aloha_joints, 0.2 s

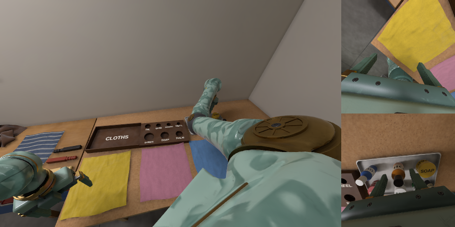R joints 52 17 68 69 98 127 88, 379 -626 71, -1 0 -100, -41 -91 0, 60. L joints 83 36 -93 111 108 -102 107, 416 132 135, 0 0 -100, -1 -100 0, 110. Torso joints 360. Base. Head -43 43. Camera 119 -57 601, 54 -50 -68, -68 -73 0
[1.450, 0.632, -1.616, 1.944, 1.885, -1.775, 1.870, 1.00, 0.903, 0.298, 1.180, 1.212, 1.710, 2.217, 1.528, 0.55, 0.360, 0.000, 0.000, 0.000, -0.750, 0.749]

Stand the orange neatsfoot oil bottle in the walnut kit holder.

[1.449, 0.632, -1.616, 1.944, 1.884, -1.775, 1.870, 1.00, 0.890, 0.298, 1.192, 1.184, 1.758, 2.157, 1.575, 0.55, 0.360, 0.000, 0.000, 0.000, -0.749, 0.750]
